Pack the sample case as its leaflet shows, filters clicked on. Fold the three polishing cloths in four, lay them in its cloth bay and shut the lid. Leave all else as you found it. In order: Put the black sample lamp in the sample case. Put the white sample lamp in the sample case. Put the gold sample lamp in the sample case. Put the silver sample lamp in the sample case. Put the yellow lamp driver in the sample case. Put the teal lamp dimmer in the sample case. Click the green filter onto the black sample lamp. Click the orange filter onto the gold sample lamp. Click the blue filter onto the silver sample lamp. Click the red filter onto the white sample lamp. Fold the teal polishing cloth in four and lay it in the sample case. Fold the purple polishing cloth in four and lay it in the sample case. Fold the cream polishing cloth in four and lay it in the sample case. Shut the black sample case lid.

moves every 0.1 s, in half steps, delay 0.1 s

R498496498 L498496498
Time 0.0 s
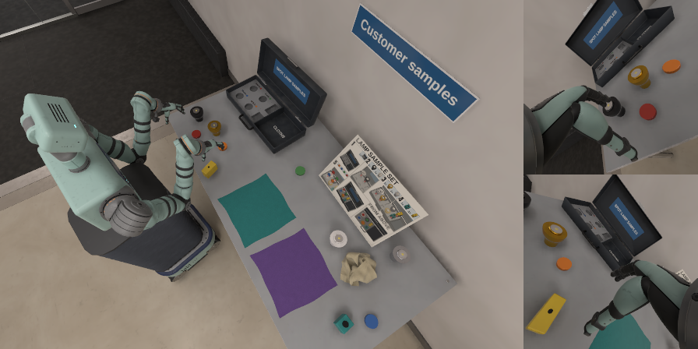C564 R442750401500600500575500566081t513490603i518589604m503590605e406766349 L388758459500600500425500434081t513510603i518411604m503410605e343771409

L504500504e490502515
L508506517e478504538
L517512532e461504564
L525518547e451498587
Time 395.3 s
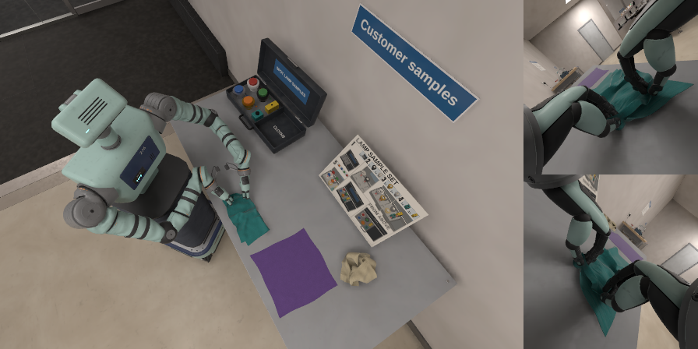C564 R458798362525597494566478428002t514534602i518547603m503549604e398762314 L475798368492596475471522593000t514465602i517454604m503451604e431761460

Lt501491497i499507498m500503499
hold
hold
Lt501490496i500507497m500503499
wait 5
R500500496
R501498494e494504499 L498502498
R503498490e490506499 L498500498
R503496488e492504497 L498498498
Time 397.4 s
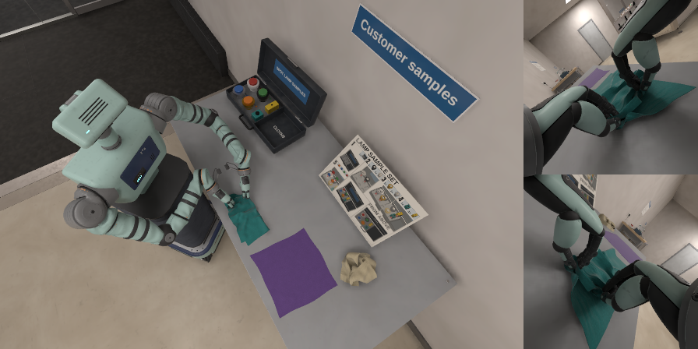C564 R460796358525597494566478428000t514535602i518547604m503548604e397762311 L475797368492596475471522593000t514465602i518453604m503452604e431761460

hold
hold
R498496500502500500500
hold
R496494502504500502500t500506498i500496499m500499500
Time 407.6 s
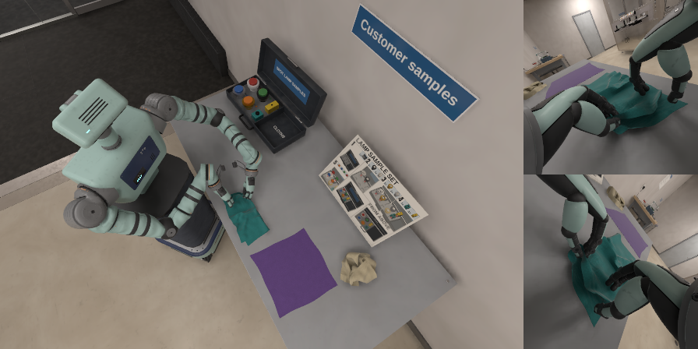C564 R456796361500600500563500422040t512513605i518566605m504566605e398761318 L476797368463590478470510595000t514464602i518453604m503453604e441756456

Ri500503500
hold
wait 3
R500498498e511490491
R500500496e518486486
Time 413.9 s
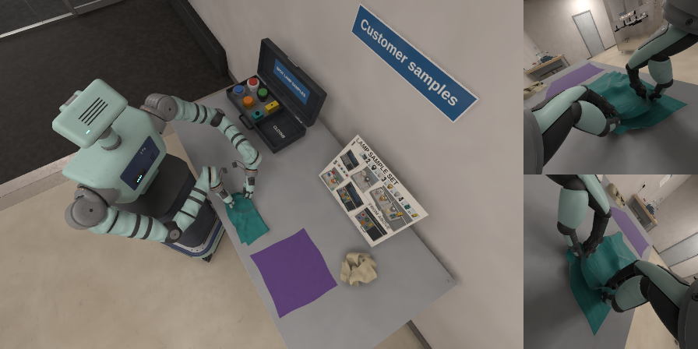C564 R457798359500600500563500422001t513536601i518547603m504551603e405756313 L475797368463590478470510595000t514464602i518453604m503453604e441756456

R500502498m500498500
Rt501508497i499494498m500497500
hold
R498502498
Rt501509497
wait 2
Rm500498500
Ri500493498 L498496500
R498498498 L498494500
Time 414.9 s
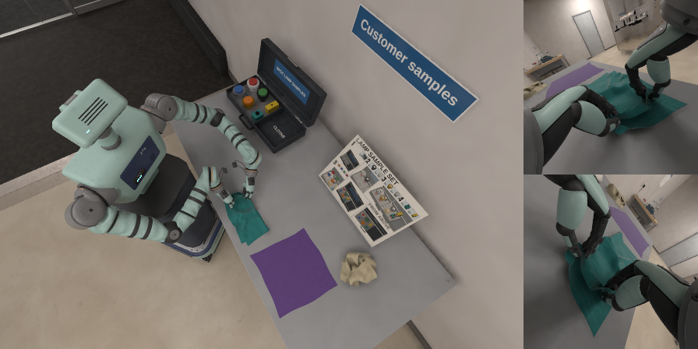C564 R458798359500600500563500422000t513536602i517547604m503549604e405756312 L476797368463590478470510595000t514464602i518453604m503453604e441756456

R496494500t501509496m500497499 L498492502
R496490500t501510496 L498488502
R494484501i500492497 L496486504502500500500
R492482503e504496502 L496486504
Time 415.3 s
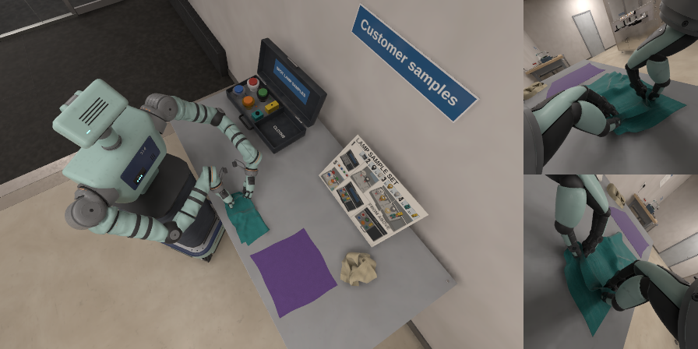C564 R458797359500600500563500422000t513536602i518547604m503548604e404756313 L476795369463591479470510595000t514464602i518453604m503453604e441755458

R491484505e508490501 L496486504
R491484507i499492497e508492503 L498484504500502500500
R491486509500500498500e504498504 L497486506
R489490509499500492500 L497486506
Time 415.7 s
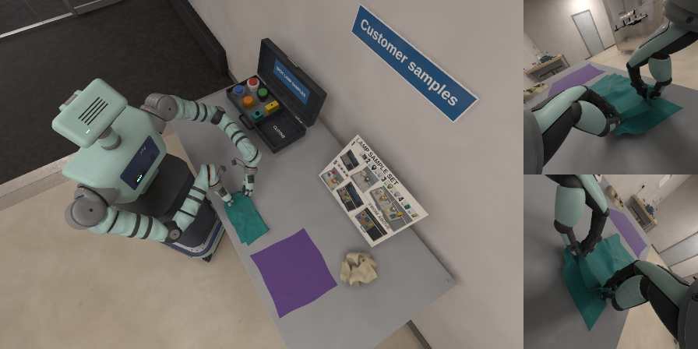C564 R456794360500600500563500422000t514536602i518547604m503548604e405755313 L475793370463591479470510595000t514464602i518453604m503453604e442754459

R487492511497500488500 L496484504
R485494512499500488500e481518512 L496484504
R487494513499500488500e478520514 L496486504
R489496509499500490500e485514510 L496488504
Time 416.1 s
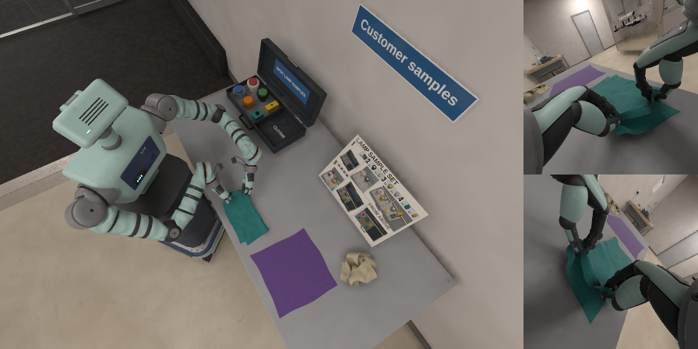C564 R454793363509600499563494422000t513536602i518547604m503548604e401759316 L475790371463591479471510595000t514464602i518453604m503453604e442753460

R491496507499500494500e489508507 L498490502
R491496505498500496500e493504505 L498492500
R494498503e498502502 L498494500
R496498500500500498500
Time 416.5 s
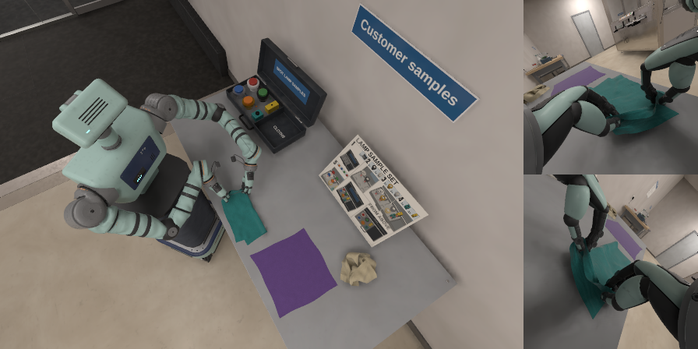C564 R453792365513599498562490422000t513536602i518548605m503548604e400760317 L475789371463591479471509595000t514464602i518453604m503453604e442752461

hold
hold
hold
L498494500498500500500
L498490502496500502500
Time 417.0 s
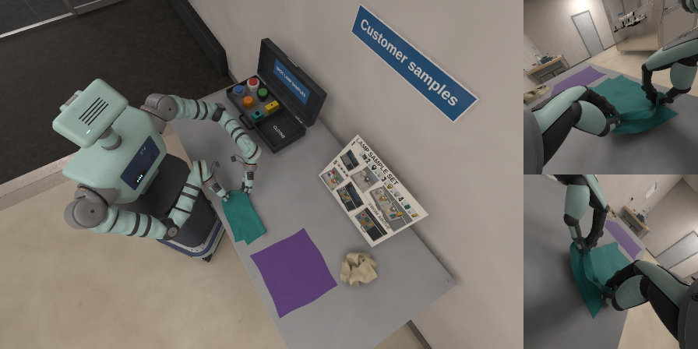C564 R453793365514599498562490422000t513536602i518548605m503548604e400760317 L475788372463591479471510595000t514464602i518453604m503453604e442752461

R496496502498500498500 L498486504496498504500
R496496504 L498484504494498503500
R496496504498500498500 L498482504491500505500
L496480504491500505500
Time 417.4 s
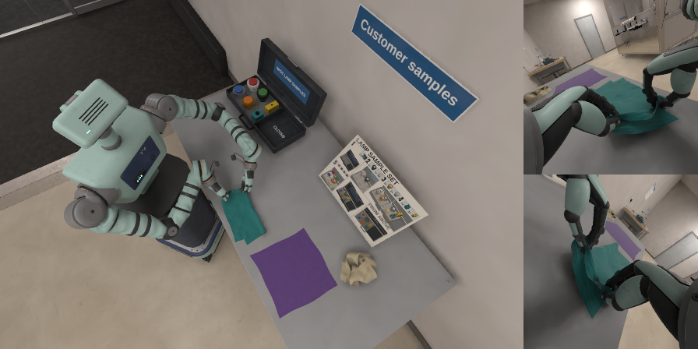C564 R453792365515599497562489422000t513536602i518548605m503548604e399761318 L474786372461589475469513594000t514464602i518453605m503453604e441752463

R498496502498498498500 L498480504493500505500
R496496502496498498500 L498480504493500505500
R496496502 L498480502492500503500
R496496502 L498482502494500503500
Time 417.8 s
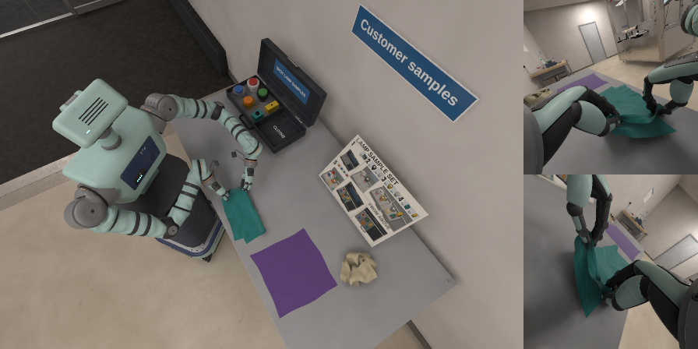C564 R453792366516599496563486423000t514536602i518548605m503548604e399761319 L474783373457585470469517593000t513464602i518453605m503453603e440752464

R496496500498500498500 L498488502496500504500
L500490502
R498498500
hold
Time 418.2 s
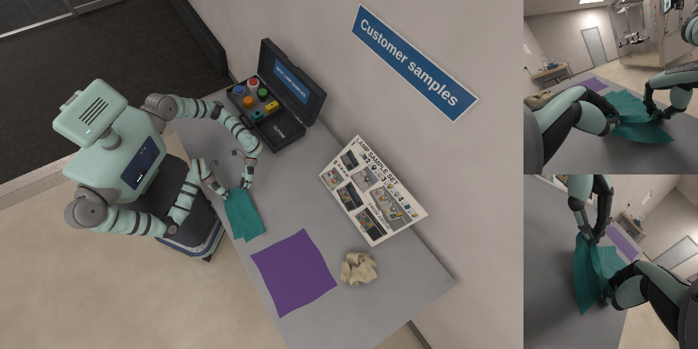C564 R453792366517598495562485423000t514537602i518548605m503547603e399761319 L474781373456584467469520593000t513464602i518453605m503453603e440752464

hold
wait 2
R494498499
R494498501498502500500
R494496503496502498500t500504499i499495498m500501501
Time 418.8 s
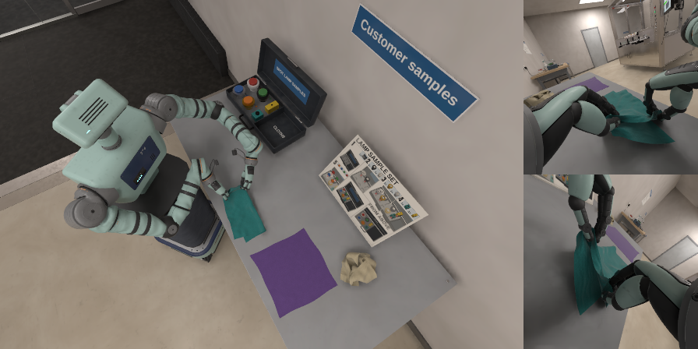C564 R453791366517598494562485423000t514537602i518548605m503547603e398762320 L474781373456584467469520593000t513464602i518453605m503453603e440752464

R491496505496500496500t499496501i499499499m500503501
R491496507496500496500t499484503i500508501m500510502
R491496507494500495500t498489502i500503500m500504501
R493494507494500495500t499487502i500508501m500507501
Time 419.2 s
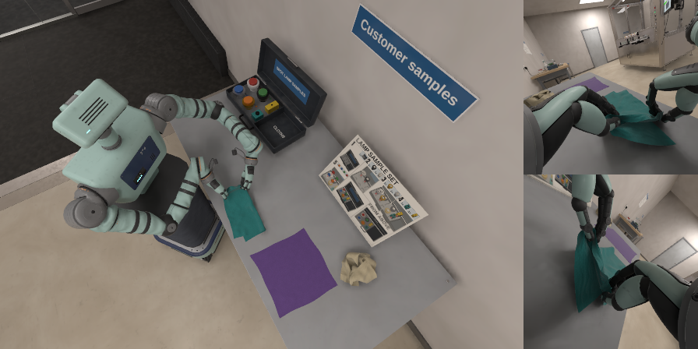C564 R452791368520598491561481423010t513530604i518552605m503553605e396763323 L474781373456584467469520593000t513464602i518453605m503453603e440752464

R495494508t500496500i500502500m500501500
R497494506496500498500t500493500i500507500m500506500
R498494504t500499500i500501500m500501500
Rt500494500i500506500m500506500
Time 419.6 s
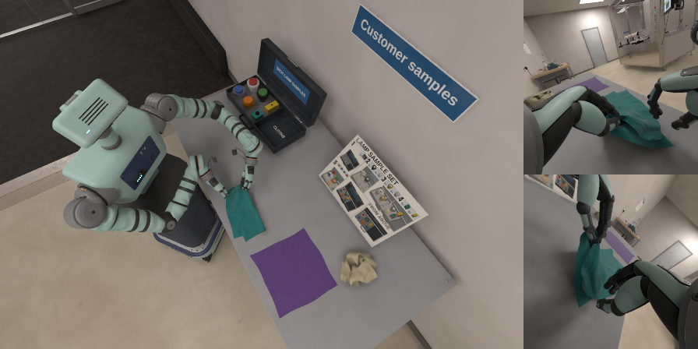C564 R451790369522597488561477424024t513521605i518558605m503557605e395763325 L474781373456584467469520593000t513464602i518453605m503453603e440752464

R498496500500500498500t500490500i500510500m500510500
Rt500485500i500515500m500515500
R496498500
hold
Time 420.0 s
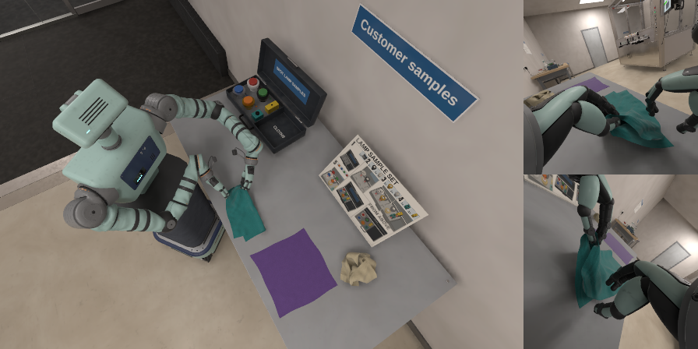C564 R451790369523597488561476424046t513510605i518569605m503569605e395763325 L474781373456584467469520593000t513464602i518453605m503453603e440752464

hold
hold
hold
L496492500498500500500
L496488500496500500500
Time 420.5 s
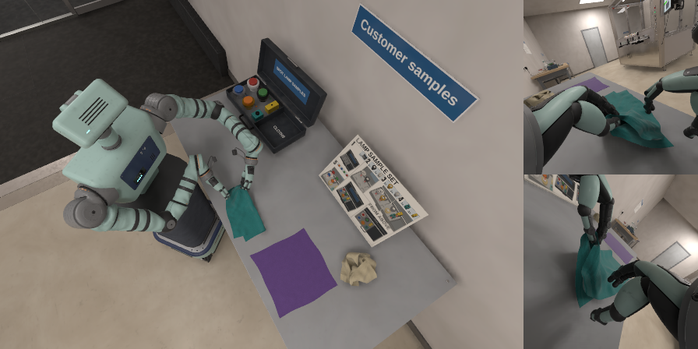C564 R451790369523597488561476424055t513506605i518573605m503573605e395763326 L474780373456584467469520593000t513464602i518453605m503453603e440752465

L498482500494500499500
L498476500494500501500
L498472500492500501500
L500470500492502501500
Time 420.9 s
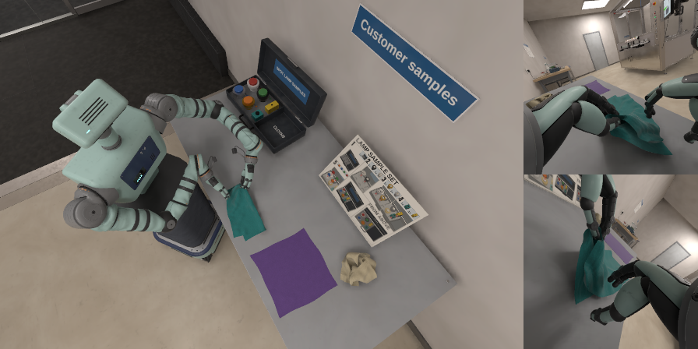C564 R451790369523597488561476424055t513506605i518573605m503573605e395763326 L474777373456582463468524592000t513464602i518453605m503453603e440751465

L500472500492502501500
L498472500492500501500
L498472500492500501500
L500472500494502501500
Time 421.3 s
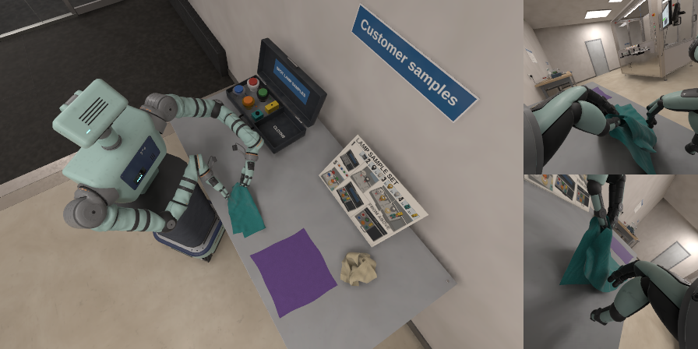C564 R451790369523597488561476424055t513506605i518573605m503573605e395763325 L474771373455579459469529590000t513464602i518453605m503454603e440751466

L500472498494502501500
L500472496494502503500
L500474496494502503500
L500478496
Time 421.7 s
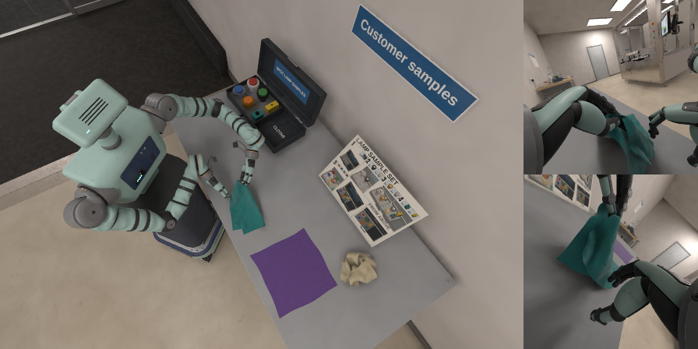C564 R451790369523597488561476424055t513506605i518573605m503573605e395763325 L475765373453576456470533589000t513464602i518453605m503454603e441749466

L500484498498500502500
L498488498
L498492498498500500500
hold
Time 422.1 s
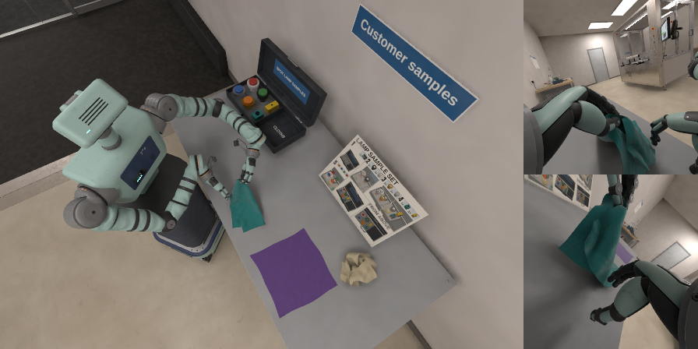C564 R451790369523597488561476424055t513506605i518573605m503573605e395763325 L475763373452575454469534589000t513464602i518453605m503454603e442749466

hold
hold
R499490490502496502500i500499500
R502480478504490504500t500502500i500498500m500498500
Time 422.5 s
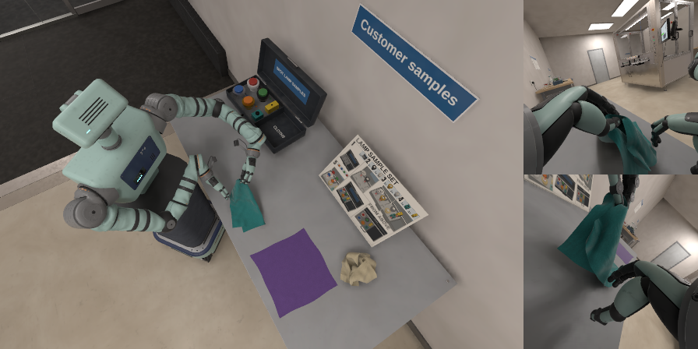C564 R451790369522597488561477424055t513506605i518573605m503573605e395763324 L475763373452575454469535589000t513464602i518453605m503454603e442749466

R506472464505484507500t500505500i500497500
R513468453507478507500t500502500i500498500e522484428
R521474450507472509500t500502500i500498500e529474419
R531482451505470511500t500507500i500494500m500497500e537456413
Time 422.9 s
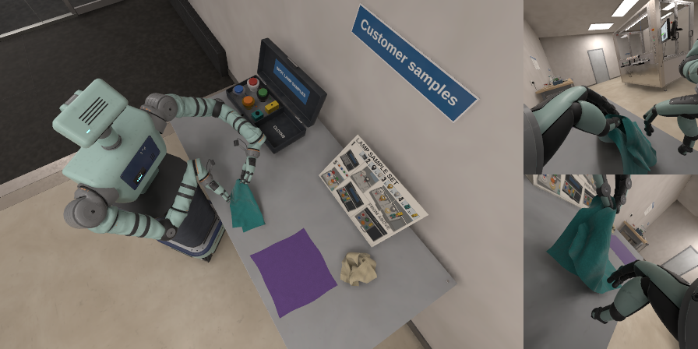C564 R454785361519598496572483433050t513508605i518571605m503571605e399760309 L475762373452575454469535589000t513464602i518453605m503454603e442749466

R539486452503468508500t500501500i500499500m500499500
R541486450501468508500t500506500i500496500m500497500
R542488448501468508500t500500499i500499500
R542492448501468508500t500503500i500497500
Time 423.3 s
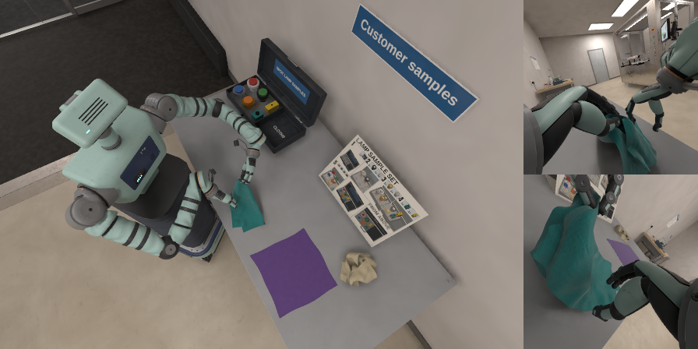C564 R462782351512599501587490452043t513513605i518567605m503569605e407746291 L475763373452575454469535589000t513464602i518453605m503454603e442749466

R541494450501468508500t500508499i500494499m500496499
R541494452499468508500t500501500i500499500m500499500
R548496461499470506500t500505500i500497500m500497500
R555502470500470504500t500497500i500501500e512462479
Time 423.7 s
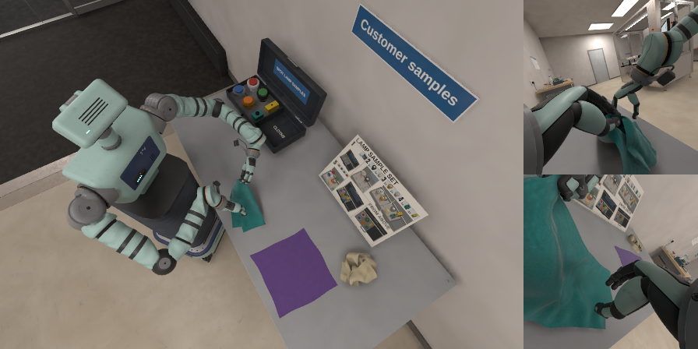C564 R472782340506600502597495475035t513517604i518563605m503566605e409736280 L475763373452575454469535589000t513464602i518453605m503454603e442749466

R559506478498472502500e517468494
R560508486498474502500t500498500m500498500e519476510
R561512494498474502500
R558518500498472502500m501500500 L496498500
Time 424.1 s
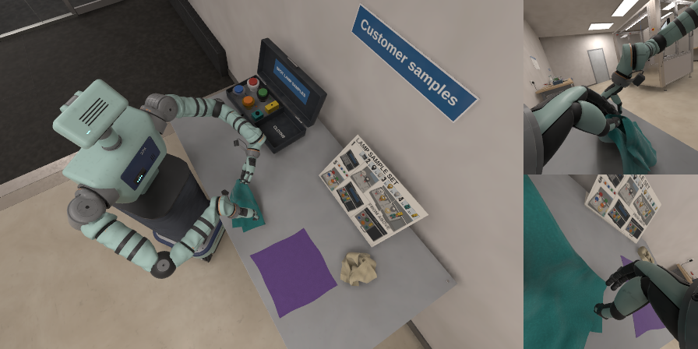C564 R486784336503600501600497496036t513515604i518564605m503564605e413730281 L475762373452575454469535589000t513464602i518453605m503454603e442749466

R544522505498476500500t500505500i500497500m500499500
R527526507498484500500t500501500i500499500
R514524505500492500500t500505500i500498500m500498500
R504516504t500498500i500501500m500499500
